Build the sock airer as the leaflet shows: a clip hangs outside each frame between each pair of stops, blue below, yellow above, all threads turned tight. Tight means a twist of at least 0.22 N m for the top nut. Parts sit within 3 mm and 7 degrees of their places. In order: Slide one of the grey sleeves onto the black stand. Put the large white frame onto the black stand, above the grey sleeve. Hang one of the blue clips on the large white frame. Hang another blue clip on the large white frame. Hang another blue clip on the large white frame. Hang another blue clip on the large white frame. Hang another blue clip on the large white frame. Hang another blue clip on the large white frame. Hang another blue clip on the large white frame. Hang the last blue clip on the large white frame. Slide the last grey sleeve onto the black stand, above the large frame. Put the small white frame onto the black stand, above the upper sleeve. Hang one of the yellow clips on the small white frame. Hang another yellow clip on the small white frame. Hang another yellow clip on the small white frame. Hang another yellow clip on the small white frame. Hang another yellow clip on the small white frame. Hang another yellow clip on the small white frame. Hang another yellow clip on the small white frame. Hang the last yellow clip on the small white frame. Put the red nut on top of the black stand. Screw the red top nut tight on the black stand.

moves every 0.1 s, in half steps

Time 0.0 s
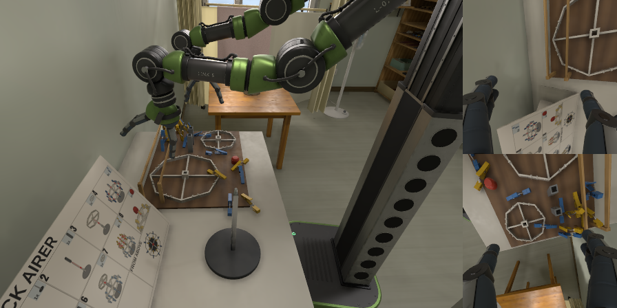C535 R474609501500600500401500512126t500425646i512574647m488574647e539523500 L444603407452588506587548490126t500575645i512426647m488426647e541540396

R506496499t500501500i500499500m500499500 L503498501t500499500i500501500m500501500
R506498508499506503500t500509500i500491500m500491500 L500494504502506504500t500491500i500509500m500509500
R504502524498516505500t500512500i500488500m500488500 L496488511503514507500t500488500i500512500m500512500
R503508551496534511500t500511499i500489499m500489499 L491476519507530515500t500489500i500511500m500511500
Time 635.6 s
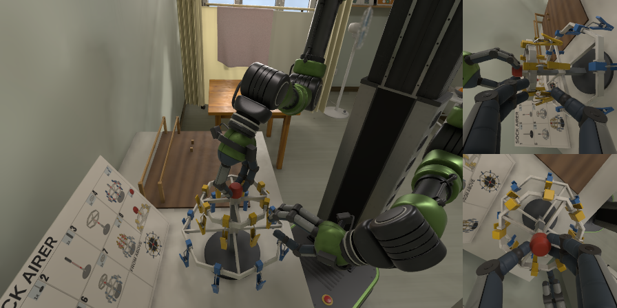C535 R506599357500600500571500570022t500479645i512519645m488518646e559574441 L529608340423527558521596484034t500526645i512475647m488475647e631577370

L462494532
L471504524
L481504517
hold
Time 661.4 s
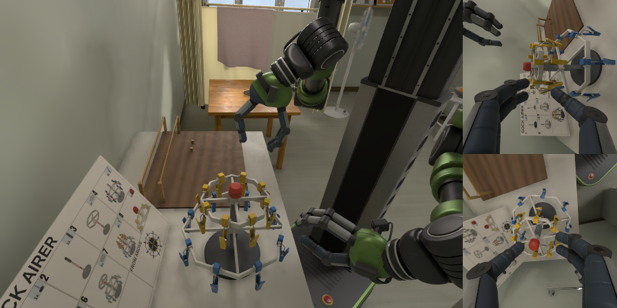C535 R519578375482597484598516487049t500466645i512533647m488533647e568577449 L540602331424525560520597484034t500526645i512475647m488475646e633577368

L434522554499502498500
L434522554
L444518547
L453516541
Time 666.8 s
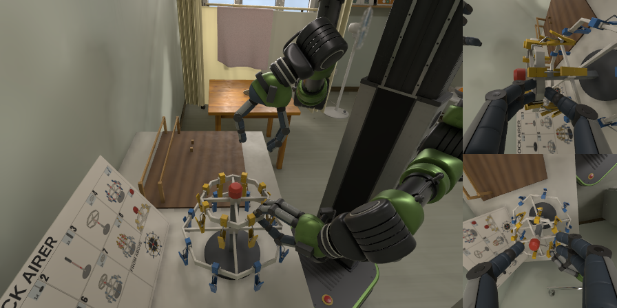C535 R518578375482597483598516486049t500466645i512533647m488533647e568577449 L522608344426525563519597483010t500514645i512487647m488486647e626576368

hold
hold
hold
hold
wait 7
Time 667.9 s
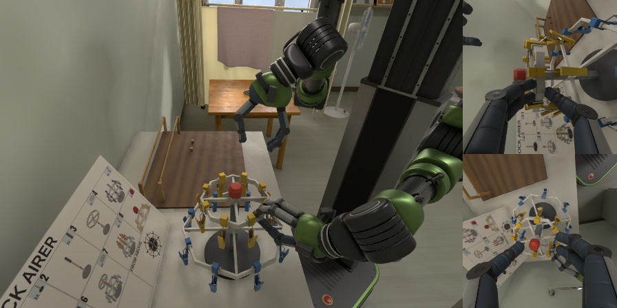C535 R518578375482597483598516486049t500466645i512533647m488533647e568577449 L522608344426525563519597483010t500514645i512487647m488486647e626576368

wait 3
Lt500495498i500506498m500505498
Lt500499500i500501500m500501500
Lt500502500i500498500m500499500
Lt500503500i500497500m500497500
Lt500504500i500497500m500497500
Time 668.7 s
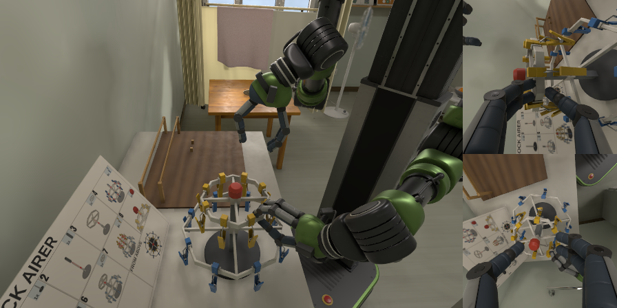C535 R518578375482597484598516486049t500466645i512533647m488533647e568577449 L522608344426526563519597483015t500516645i512484647m488484647e626576368

Lt500506500i500493500m500493500
Li500492499
Li500495499
Li500499500m500499500
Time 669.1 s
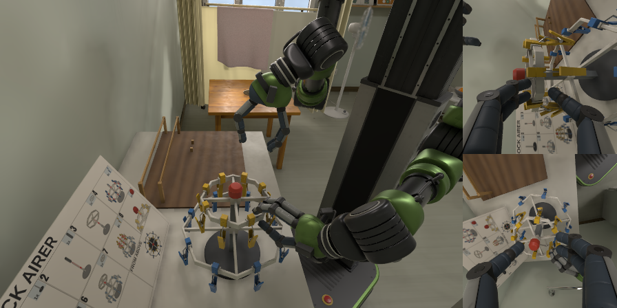C535 R518578375482597483598516486049t500466645i512533647m488533647e568577449 L522608344427526563519597483027t500522645i512477646m488478647e626576368

Lt500501500
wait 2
L507496497t500504501i500497500m500497500
L517494488
L532494474t500503500
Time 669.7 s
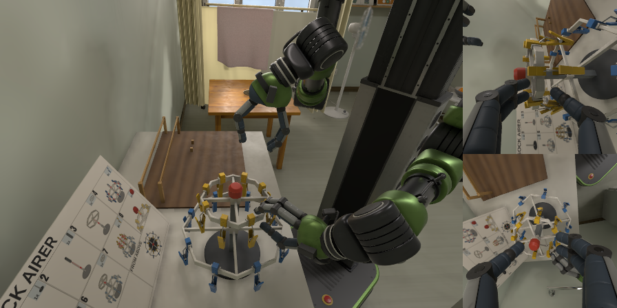C535 R518578375482597483598516486049t500466645i512533647m488533647e568577449 L523608343426526563519597482032t500525646i512476647m488476647e626576368

L545502464
L555526456500502500500
L556556453
L552586455502504499500
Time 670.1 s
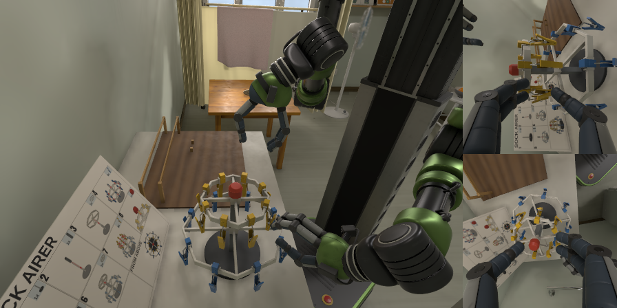C535 R518578375482597483598516486049t500466645i512533647m488533647e568577449 L532613335427525563519597483034t500526645i512475647m488475647e628576366

L544604461
L528604474
L513592490
L494564507497500499500
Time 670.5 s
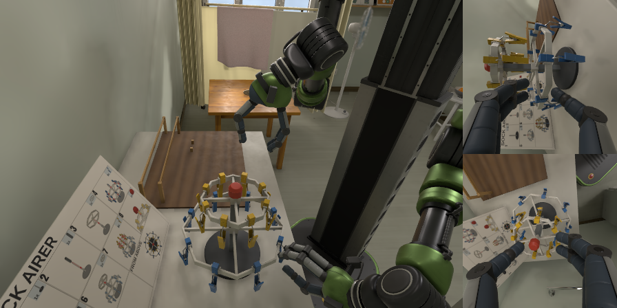C535 R518578375482597484598516486049t500466645i512533647m488533647e568577449 L537631330428525565518597484034t500526645i512475647m488475647e627575362

L481540522
L475520527
L475510527
L482504519
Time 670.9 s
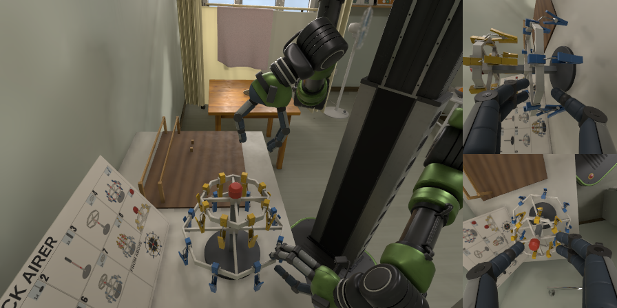C535 R518578375482597483598516486049t500466645i512533647m488533647e568577449 L533635334428526565519597483034t500526645i512475647m488475647e625574361

L489502514
hold
hold
hold
Lt500496500i500505500m500505500
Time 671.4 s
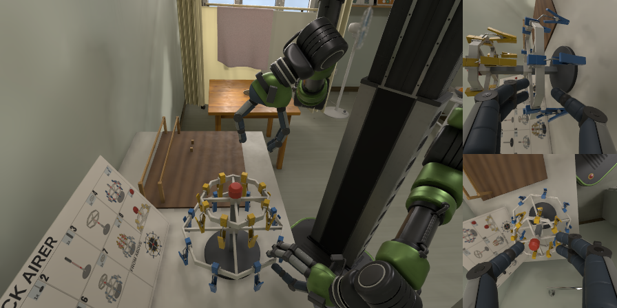C535 R518578375482597484598516486049t500466645i512533647m488533647e568577449 L532635335428526564519597483034t500526645i512475647m488475647e624574362

Lm500506500
Lt500495500i500506500m500506500
Lt500495500i500506499m500506499
Li500506500m500506500
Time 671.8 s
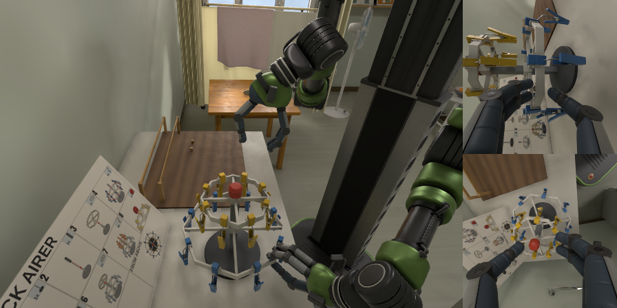C535 R518578375482597484598516486049t500466645i512533647m488533647e568577449 L532635335428526564519597483023t500521645i512481647m488481647e624574362

Lt500496500i500505500m500506500
Lt500496500i500505500m500505500
Lt500496500i500505500m500506500
L501500502t500496500i500500499m500501499
Lt500499500i500502499m500502499
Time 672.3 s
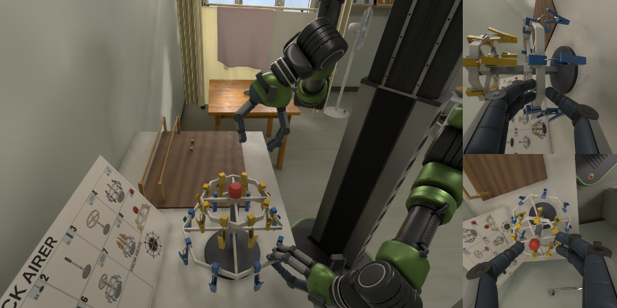C535 R518578375482597483598516486049t500466645i512533647m488533647e568577449 L532635335428526564519597483013t500516646i512485647m488486647e624574362

Lt500496498i500505498m500506498
Lt500491496i500510497m500510496
Lt500489495i500512496m500513495
hold
hold
Lm500511496
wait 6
L503500503500498500500
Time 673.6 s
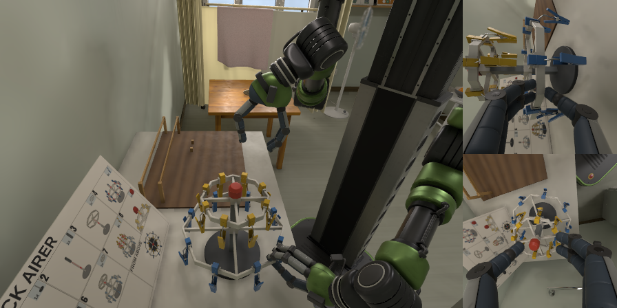C535 R518578375482597483598516486049t500466645i512533647m488533647e568577449 L531635335428525564519597483010t500514644i512487646m488487647e624574362

L504500505500496500500
L507500506
hold
L504500505499498498500
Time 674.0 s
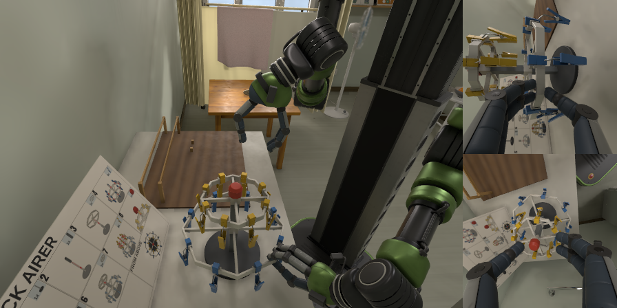C535 R518578375482597483598516486049t500466645i512533647m488533647e568577449 L532635336427525563519597483010t500514644i512487646m488487647e625575363

L503500503
hold
hold
hold
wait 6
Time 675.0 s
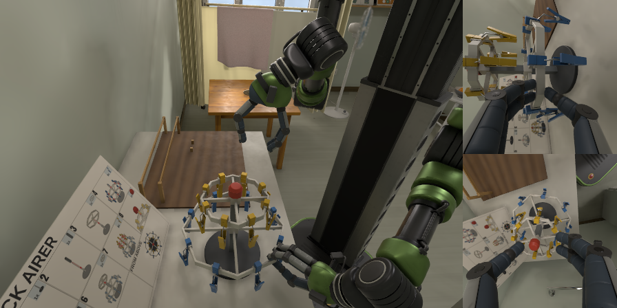C535 R518578375482597483598516486049t500466645i512533647m488533647e568577449 L532635336426526563520597483010t500514644i512487646m488487647e626575363

hold
hold
hold
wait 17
L504500505500498500500
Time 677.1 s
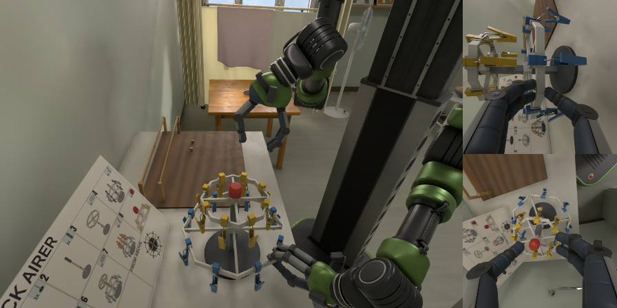C535 R518578375482597483598516486049t500466645i512533647m488533647e568577449 L532635336426526563520597483010t500514644i512487646m488487647e626575363

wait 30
Lt500491497
Lt500496498i500505498m500506498
Lt500501500i500499500m500499500
Lt500502500i500498500m500498500
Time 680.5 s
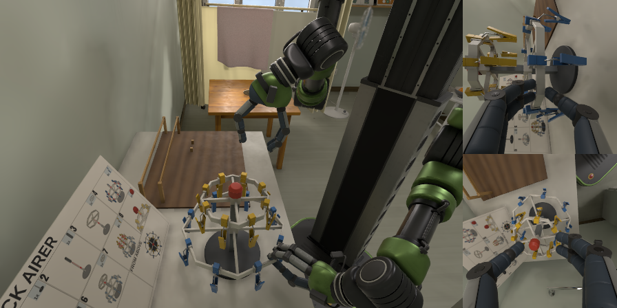C535 R518578375482597483598516486049t500466645i512533647m488533647e568577449 L532635336426526562520597483013t500515645i512485647m488486647e626575364

Lt500503500i500497500m500497500
L503498503t500504500i500497500m500497500
Lt500506500i500494499m500493499
Li500495500
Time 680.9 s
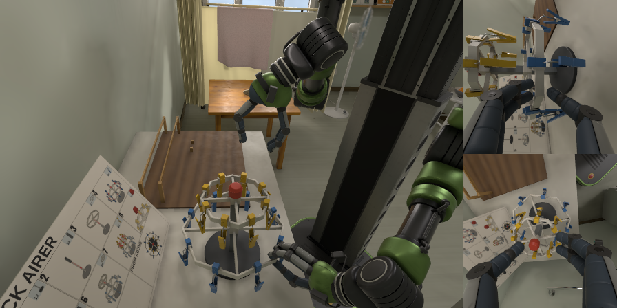C535 R518578375482597484598516486049t500466645i512533647m488533647e568577449 L533635336426526562520597483020t500519645i512482647m488482647e626575364

Lt500503501m500496500
hold
hold
Lt500501500
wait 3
Lt500495500i500505500m500505500
hold
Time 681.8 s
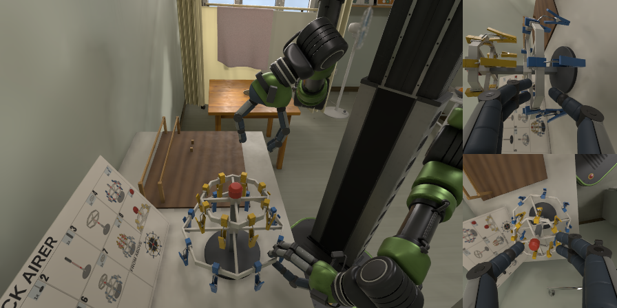C535 R518578375482597484598516486049t500466645i512533647m488533647e568577449 L532635336426526562520597483024t500521645i512480647m488480647e626575364

Lt500495500i500505500m500506500
Lt500495500i500505500m500506500
Lt500495500i500505500m500506500
Lt500495500i500505500m500506500
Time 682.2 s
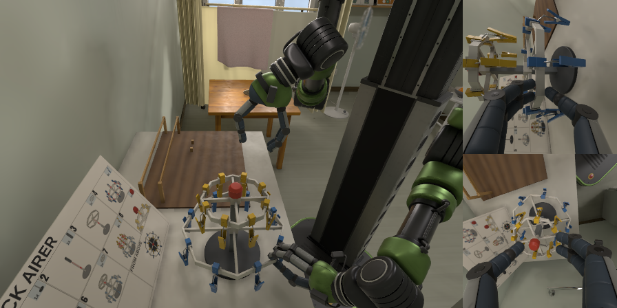C535 R518578375482597483598516486049t500466645i512533647m488533647e568577449 L532635336426526562520597483012t500515646i512485647m488486647e626575364

Lt500498500i500500499m500501500
Lt500495498i500504498m500504498
Lt500491495i500508496m500508496
Lt500488494i500511496m500511495
L501498502
hold
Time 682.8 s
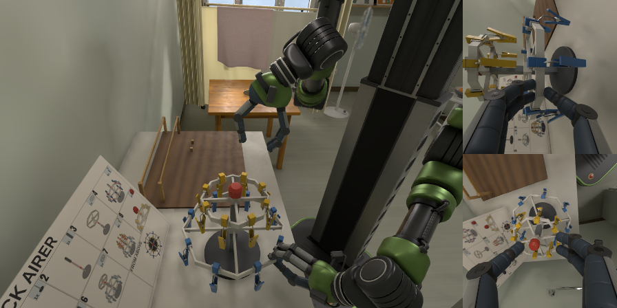C535 R518578375482597483598516486049t500466645i512533647m488533647e568577449 L532635336426526562520597483010t500514645i512486646m488487646e626575364

hold
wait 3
L503498501498498501500
L503498503498496501500
L504498505
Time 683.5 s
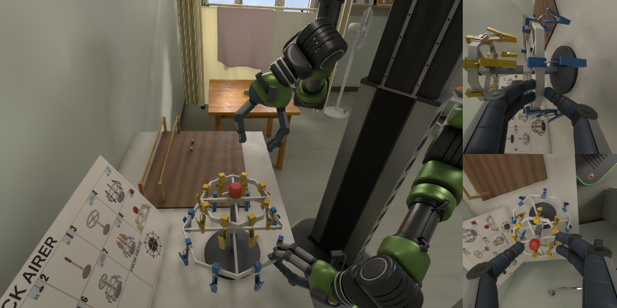C535 R518578375482597483598516486049t500466645i512533647m488533647e568577449 L532635336425526561519597483010t500514645i512486646m488487646e627575365

L505500506500496500500
L507500506500494500500
L507500506
L507498506500496500500
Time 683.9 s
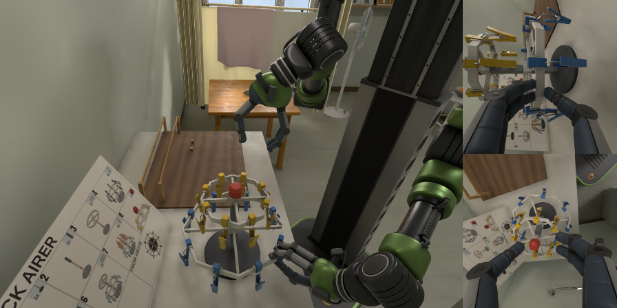C535 R518578375482597483598516486049t500466645i512533647m488533647e568577449 L533635337423526559520597484010t500514645i512486646m488487646e628576366

hold
hold
hold
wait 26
L503500501500502500500
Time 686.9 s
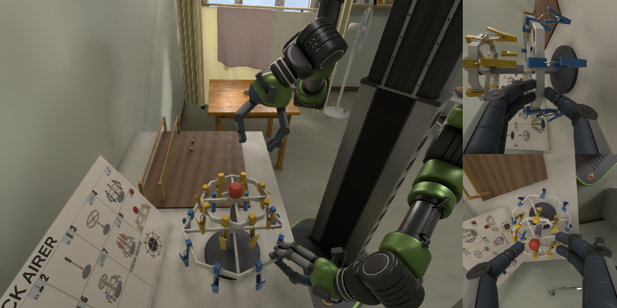C535 R518578375482597484598516486049t500466645i512533647m488533647e568577449 L533635337423526559520597484010t500514645i512486646m488487646e629576367

L500500500500504500500
L499498498
L498498496499504498500
L499498498499504498500
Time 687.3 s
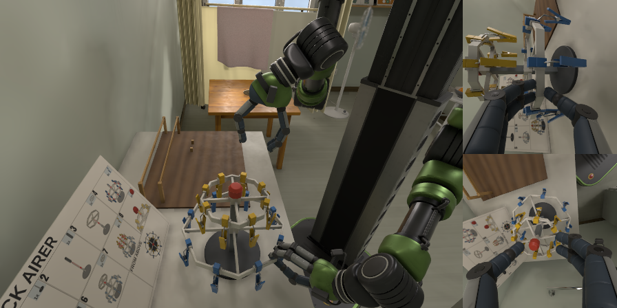C535 R518578375482597483598516486049t500466645i512533647m488533647e568577449 L533635337425526560520597484010t500514644i512486646m488487646e628576366

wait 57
Lt500491497i500508498
Lt500496499i500503499m500504499
Lt500501500i500499500m500499500
Lt500502500i500498500m500498500
Lt500503500i500497500m500497500
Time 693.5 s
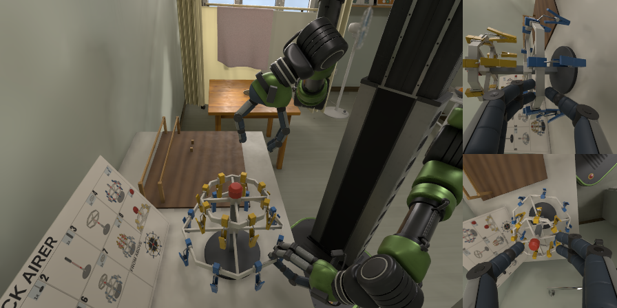C535 R518578375482597484598516486049t500466645i512533647m488533647e568577449 L533635336425526561520597483014t500516645i512485646m488485647e627575365

Lt500504500i500496500m500496500
Lt500509500i500492500m500490500
Li500492500
hold
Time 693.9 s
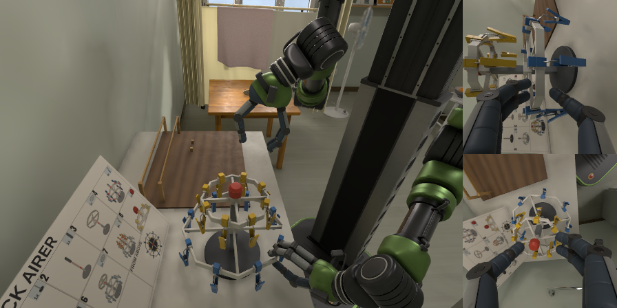C535 R518578375482597484598516486049t500466645i512533647m488533647e568577449 L533635336425526561520597483030t500524645i512477646m488477647e627575365

hold
hold
L507498497t500501500
L514494492
L526490480
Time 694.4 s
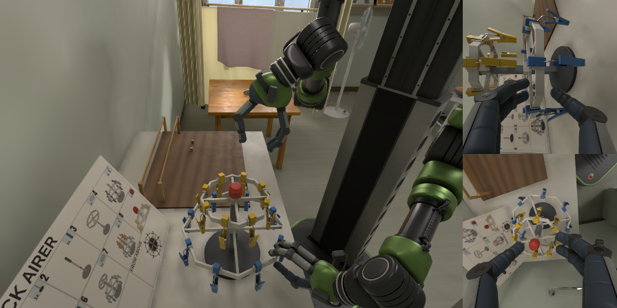C535 R518578375482597483598516486049t500466645i512533647m488533647e568577449 L533635336425526561520597483034t500526645i512475646m488475647e627575365

L537484470
L551476462
L558468454
L565458449
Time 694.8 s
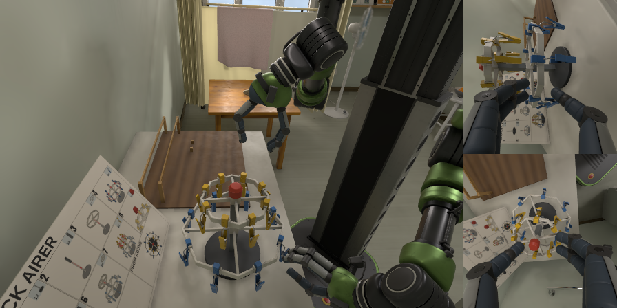C535 R518578375482597483598516486049t500466645i512533647m488533647e568577449 L540632331425526561520597483034t500526645i512475646m488475647e630576364

L568452447
L560456453
L548466465
L529478481
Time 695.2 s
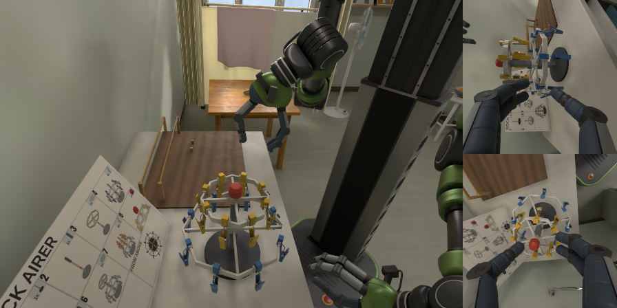C535 R518578375482597483598516486049t500466645i512533647m488533647e568577449 L551625322425526561520596483034t500526645i512475646m488475647e633576363

hold
hold
hold
L488488512
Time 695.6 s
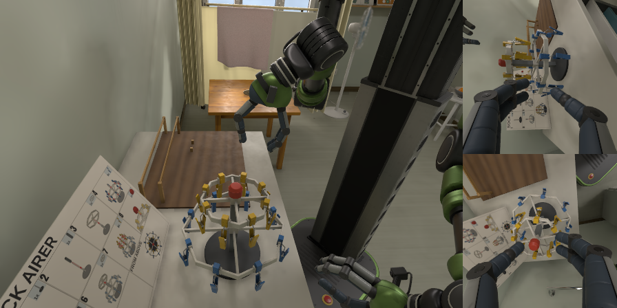C535 R518578375482597484598516486049t500466645i512533647m488533647e568577449 L553623320425526561520597483034t500526645i512475646m488475647e633576363

L473474523
L451456542
L436440557
L423430568
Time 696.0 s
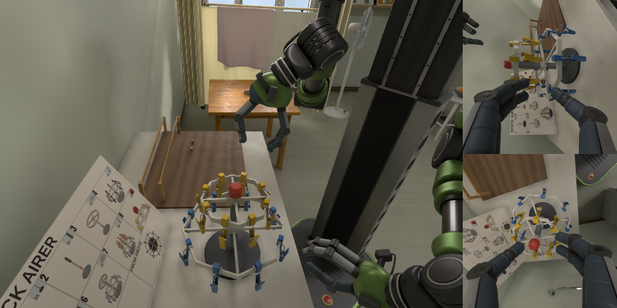C535 R518578375482597484598516486049t500466645i512533647m488533647e568577449 L545616327425526561520596483034t500526645i512475646m488475647e633577365

L420428571
L423442568
L429458562
L440480551
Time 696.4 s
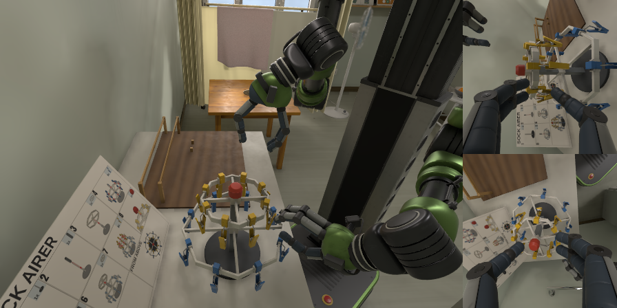C535 R518578375482597484598516486049t500466645i512533647m488533647e568577449 L531606338425527561520596483034t500526645i512475646m488475647e630577368

L449496543
L459508536
L469510529
L479506521
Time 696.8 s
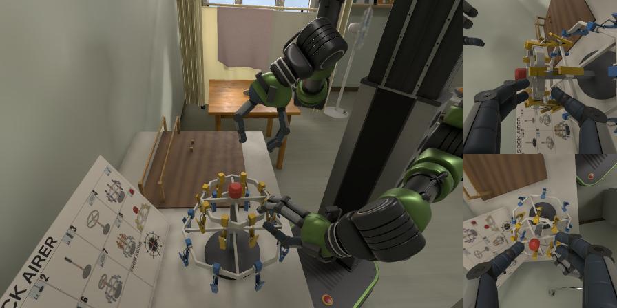C535 R518578375482597484598516486049t500466645i512533647m488533647e568577449 L524607343425526561520597483034t500526645i512475646m488475647e628576369

L488504512
L494502507
hold
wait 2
Lt500496500i500505500m500505500
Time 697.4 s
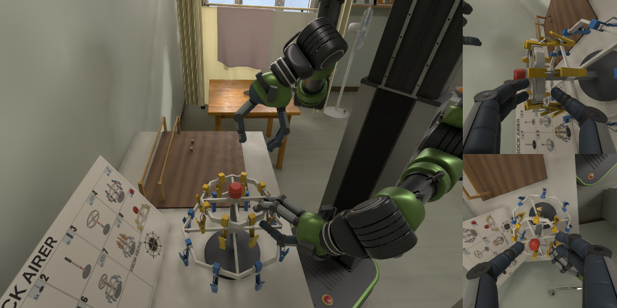C535 R518578375482597484598516486049t500466645i512533647m488533647e568577449 L523608345425526561520597483034t500526645i512475646m488475647e627576369

hold
Lt500496500m500505500
Lt500496500i500505500m500505500
Lt500496500m500505500
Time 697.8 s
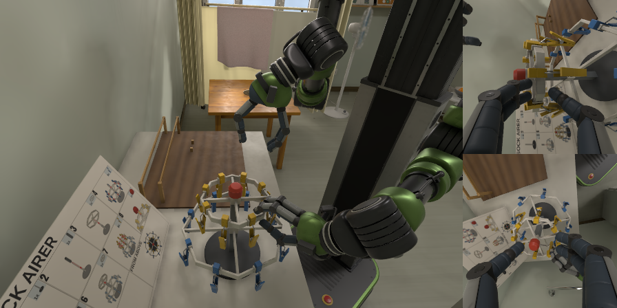C535 R518578375482597483598516486049t500466645i512533647m488533647e568577449 L523608345425526561520597483025t500522645i512480646m488480647e627576369

Lt500496500i500505500m500505500
Lt500496500i500505500m500505500
Lt500496500i500505500m500505500
Lt500496500i500501500m500505500
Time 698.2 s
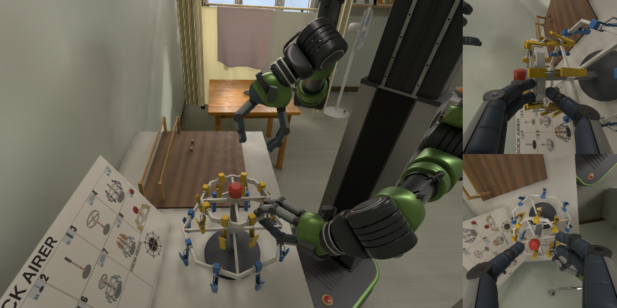C535 R518578375482597483598516486049t500466645i512533647m488533647e568577449 L523608345425526561520597483014t500517645i512485647m488486647e627576369

Lt500501500m500501499
Lt500496498i500504498m500504498
Lt500491496i500509497m500508497
Lt500488495i500511496m500510496
Li500509497m500510496
hold
L501498502
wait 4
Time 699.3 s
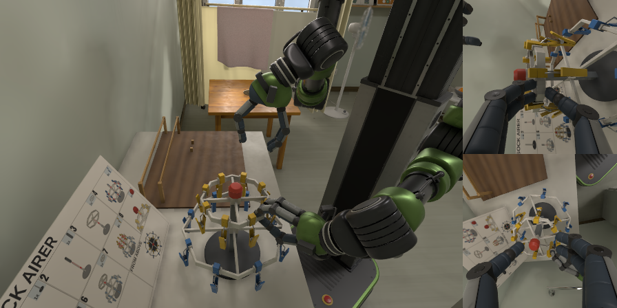C535 R518578375482597483598516486049t500466645i512533647m488533647e568577449 L522608345425526561520597483011t500515644i512487646m488487646e627576369

hold
hold
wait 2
L501498502500502500500
hold
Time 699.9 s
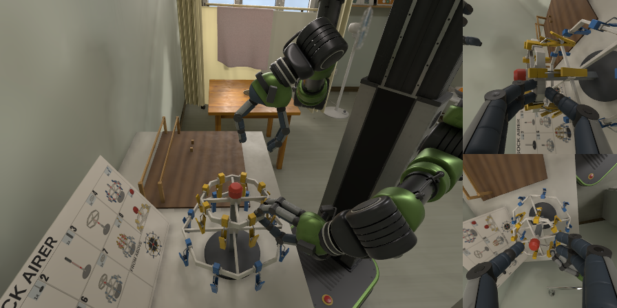C535 R518578375482597483598516486049t500466645i512533647m488533647e568577449 L522608345425526561520597483011t500515644i512487646m488487646e627576369

hold
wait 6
L500498500498502501500
hold
hold
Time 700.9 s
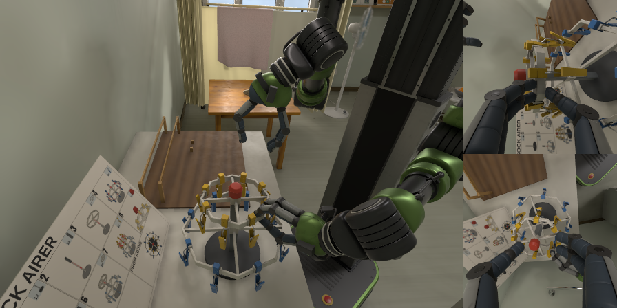C535 R518578375482597483598516486049t500466645i512533647m488533647e568577449 L522608345426526562519597483011t500515644i512487646m488488646e627576368

hold
hold
hold
hold
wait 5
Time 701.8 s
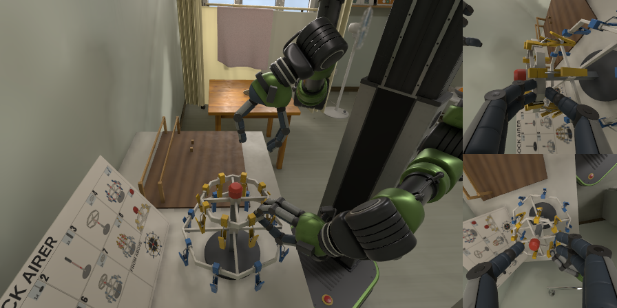C535 R518578375482597483598516486049t500466645i512533647m488533647e568577449 L522608345426526562519597483011t500515644i512487646m488488646e626576368

hold
hold
hold
hold
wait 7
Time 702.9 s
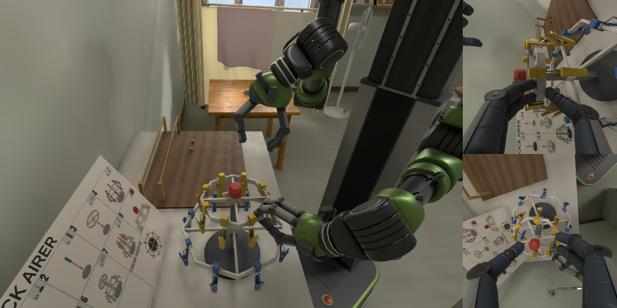C535 R518578375482597484598516486049t500466645i512533647m488533647e568577449 L522608345426526562519597483011t500515644i512487646m488488646e626576368

hold
hold
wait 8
L503498503500498500500
hold
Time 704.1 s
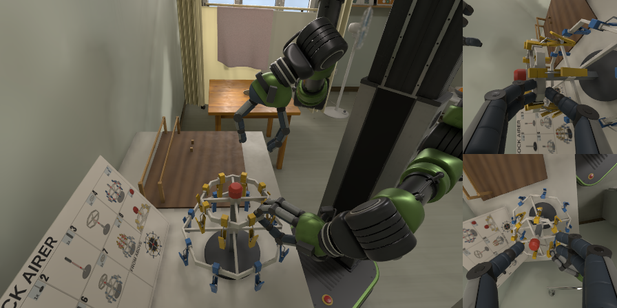C535 R518578375482597484598516486049t500466645i512533647m488533647e568577449 L522608345426526562519597483011t500515644i512487646m488488646e627576368

hold
hold
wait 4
L503498501
hold
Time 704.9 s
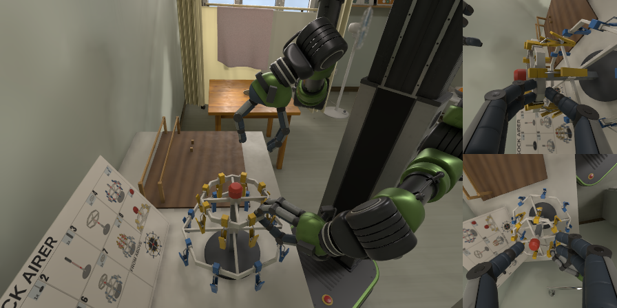C535 R518578375482597483598516486049t500466645i512533647m488533647e568577449 L522608345426525562519597483011t500515644i512487646m488488646e627576369

hold
hold
hold
hold
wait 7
